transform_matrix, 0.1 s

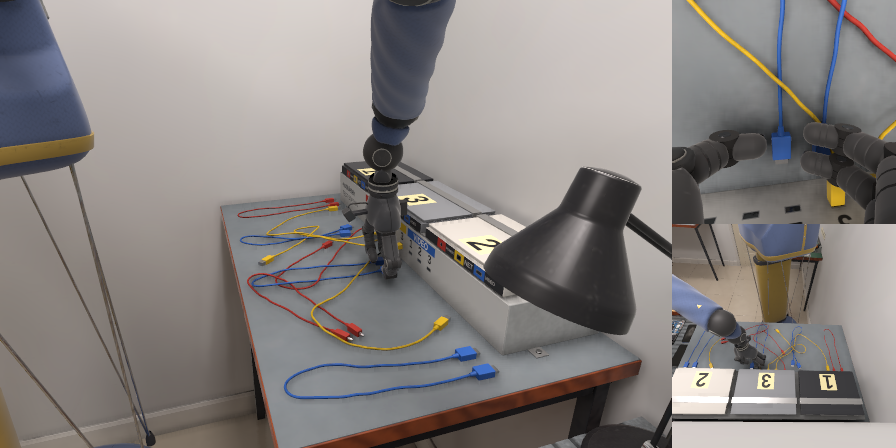R 595 -483 16, 12 6 -99, 57 82 12, 32, tips 0 -28 158, 15 27 160, -15 27 160. Camera -111 -1038 464, 66 66 -36, 70 -71 -1
matrix: -0.816 0.566 0.119 0.595 0.575 0.816 0.059 -0.483 -0.064 0.117 -0.991 0.016; gripper: 0.032; thumb: 0.000 -0.028 0.158; index: 0.015 0.027 0.160; middle: -0.015 0.027 0.160

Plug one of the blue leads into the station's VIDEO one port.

matrix: -0.818 0.564 0.118 0.595 0.572 0.818 0.056 -0.483 -0.065 0.114 -0.991 0.006; index: 0.015 0.028 0.160; middle: -0.015 0.028 0.160
